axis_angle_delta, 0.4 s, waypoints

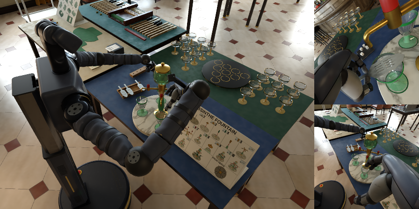R 430 -281 521, -42 27 -87, 54 84 0, 80, tips 15 -1 125, 24 94 125, 6 94 125, -10 41 66, -22 39 59. L 664 241 144, 3 -14 -99, -91 40 -8, 0, tips 18 -35 106, 19 -55 108, 6 -44 67, -10 -42 60, -21 -40 55. Base. Camera 78 -906 1193, 31 65 -70, 91 -42 2

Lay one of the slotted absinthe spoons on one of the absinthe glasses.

right position: 0.0 0.0 0.1; rotation: 0.74 0.66 0.13 0.4; gripper: 8.1; thumb: -0.1 0.0 0.0; index: 0.0 0.0 0.0; middle: 0.0 0.0 0.0; ring: 0.0 0.0 0.0; little: 0.0 0.0 0.0
left position: -0.1 0.0 -0.2; rotation: 0.72 -0.17 0.67 0.8; gripper: 1.2; thumb: 0.0 0.9 0.1; index: -0.1 -1.1 0.0; middle: 0.0 0.0 0.2; ring: 0.0 0.0 0.2; little: 0.0 0.0 0.2
base: 0.0 0.0 -0.1
